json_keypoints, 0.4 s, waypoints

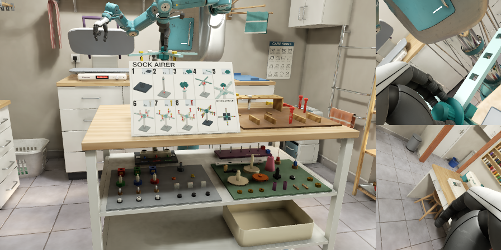R 377 -421 1234, 5 0 -100, 100 0 5, 27, tips 15 18 124, 15 76 125, 6 44 75. L 433 160 1194, -1 -1 -100, 70 71 -1, 30, tips 15 -26 124, 25 -72 126, 6 -70 124. Base. Camera 1550 1126 1208, -78 -57 -27, -59 80 2
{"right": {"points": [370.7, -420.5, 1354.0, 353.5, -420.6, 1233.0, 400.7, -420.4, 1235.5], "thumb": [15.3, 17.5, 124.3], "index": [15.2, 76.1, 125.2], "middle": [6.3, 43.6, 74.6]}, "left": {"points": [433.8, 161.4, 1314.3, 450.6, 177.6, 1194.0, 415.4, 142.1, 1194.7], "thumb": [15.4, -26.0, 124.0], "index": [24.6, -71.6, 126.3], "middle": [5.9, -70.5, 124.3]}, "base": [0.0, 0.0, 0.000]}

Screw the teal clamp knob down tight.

{"right": {"points": [370.5, -420.8, 1354.4, 353.6, -420.9, 1233.3, 400.4, -420.7, 1235.9], "thumb": [15.4, 17.4, 124.3], "middle": [6.3, 43.6, 74.8]}, "left": {"points": [434.2, 160.2, 1314.4, 450.3, 167.2, 1194.4, 417.6, 153.9, 1194.4], "thumb": [16.3, -36.0, 121.7], "index": [22.9, -60.5, 123.8], "middle": [5.8, -69.6, 124.2]}, "base": [-0.1, 0.0, 0.000]}
